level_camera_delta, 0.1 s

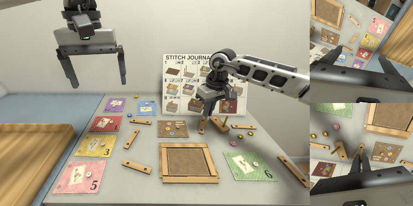R 206 340 407, 1 100 0, -93 1 -37, 7. L -144 157 319, 0 100 0, -99 0 -17, 110. Base. Head -10 36. Camera 453, 0 58 81, 100 0 0

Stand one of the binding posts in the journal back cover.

R450510461500474501493 L500500500 B500500500
